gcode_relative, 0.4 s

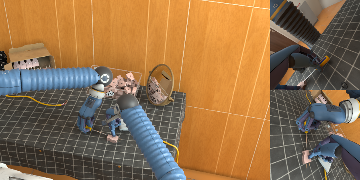R 719 -279 641, -6 -4 -100, 76 64 -7, 0, tips 17 38 143, 15 53 142, 6 36 82, -8 31 71. L 729 -161 639, 1 1 -100, 96 -27 1, 11, tips 14 -28 145, 24 -55 143, 6 -52 142, -9 -36 58. Camera -521 -616 1936, 76 15 -64, 22 -97 3

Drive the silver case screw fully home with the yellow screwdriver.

T1 M100 (thumb) -0.5 5.3 0.5
T1 M100 (index) -0.2 -4.6 -0.6
T1 M100 (middle) 0.0 0.0 -1.9
T1 M100 (ring) 0.0 1.0 -2.0
T2 G91 G1 X0.0 Y0.0 Z0.0 A0.0 B0.0 C0.0 S0.2
